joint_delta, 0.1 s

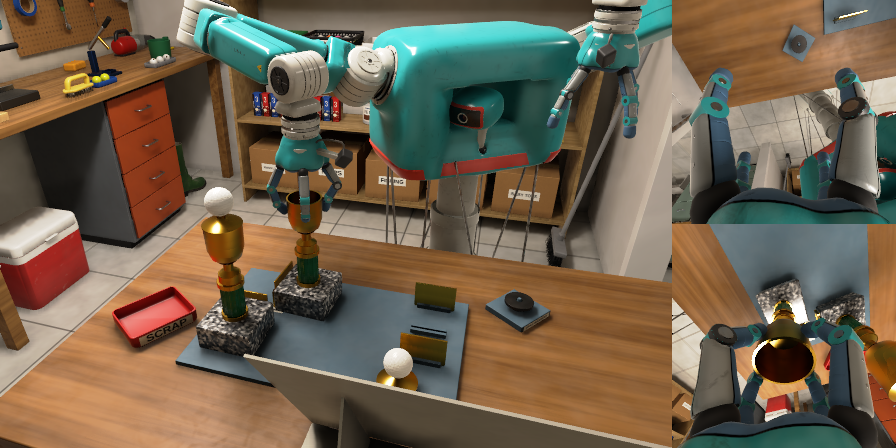R joints 49 114 -48 125 108 -79 129, 307 -463 207, 0 0 -100, -19 -98 0, 52, tips 0 -32 122, 33 0 122, 0 33 122, -33 0 122. L joints 115 26 -73 74 -65 98 -14, 418 -19 348, 0 0 -100, 0 -100 0, 126, tips 0 73 123, 73 0 123, 0 -73 123, -73 0 123. Torso joints 477. Camera 1047 -614 586, -84 23 -48, 28 96 -2

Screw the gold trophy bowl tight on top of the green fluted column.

R499498501501496500498486t500523491i467500484m500467484r533500484 L500500500499500500499500
